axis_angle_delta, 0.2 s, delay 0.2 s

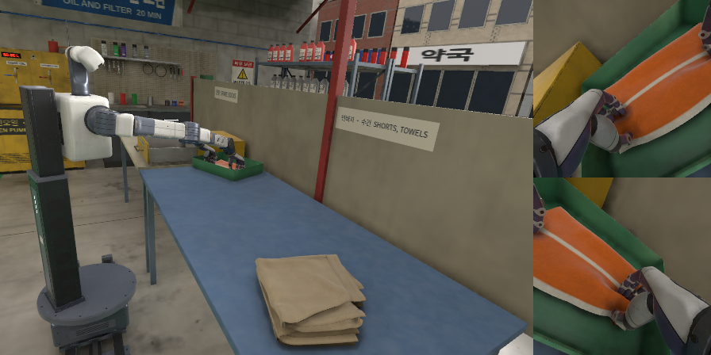R 797 -216 30, 3 5 -100, 99 10 3, 31, tips 15 23 124, 21 68 125, 4 71 125, -13 65 122, -28 66 110. L 783 4 29, 4 -5 -100, -100 -2 -4, 40, tips 15 -22 124, 21 -74 125, 4 -80 125, -13 -72 121, -28 -74 109. Base. Camera -447 -1544 580, 73 62 -30, 67 -74 8

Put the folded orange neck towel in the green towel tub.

right position: -0.2 0.0 -0.1; gripper: 3.0; index: 0.0 0.0 0.0; middle: 0.0 0.0 0.0; little: 0.0 0.0 0.0
left position: -0.2 -0.1 -0.1; rotation: -0.14 0.98 -0.11 0.1; gripper: 3.9; thumb: 0.0 0.0 0.0; index: 0.0 0.0 0.0; middle: 0.0 0.1 0.0; ring: 0.0 0.0 0.0; little: 0.0 0.0 0.0
base: 0.0 0.0 0.0
